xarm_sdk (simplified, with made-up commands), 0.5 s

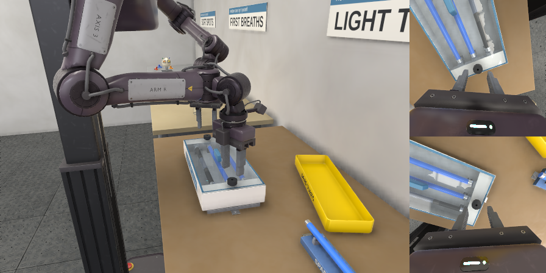R 291 -203 124, 0 0 -100, 43 -90 0, 44. L 291 129 125, 0 0 -100, -89 45 0, 44. Base. Camera 98 -844 483, 17 91 -38, 98 -20 -3
right.set_servo_cartesian([291.4, -202.8, 124.4, 179.9, 0.2, 25.4])
right.set_gripper_position(341)
left.set_servo_cartesian([291.0, 129.1, 124.8, 180.0, 0.0, -116.9])
left.set_gripper_position(340)
base.move(0.0, 0.0, 0.0)

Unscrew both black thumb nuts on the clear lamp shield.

right.set_servo_cartesian([291.1, -201.5, 115.8, 179.8, -0.1, 21.6])
left.set_servo_cartesian([290.4, 129.0, 117.5, 179.9, 0.0, -120.7])
